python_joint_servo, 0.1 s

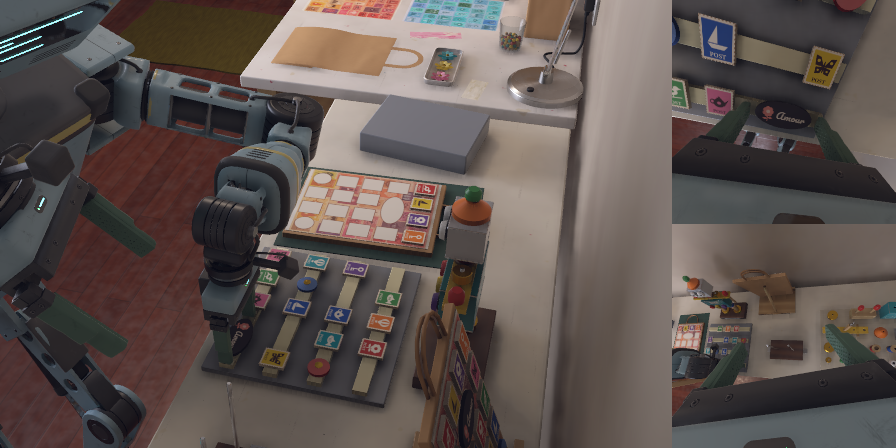R joints -15 141 75 76 118 -72 10, 610 -209 452, 54 36 -76, 50 -87 -5, 110. L joints 104 32 -80 112 80 -97 95, 448 111 33, -1 1 -100, 29 -96 -1, 90. Torso joints 388. Base. Camera 1055 -569 951, -42 66 -62, 85 53 -1
right.servo_j([-0.262, 2.469, 1.303, 1.318, 2.066, -1.264, 0.168])
right.gripper.move(0.110)
left.servo_j([1.816, 0.555, -1.391, 1.951, 1.395, -1.699, 1.662])
left.gripper.move(0.090)
torso.move(0.388)
base.move(0.000, 0.000, 0.000)

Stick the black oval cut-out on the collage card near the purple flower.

left.gripper.move(0.073)
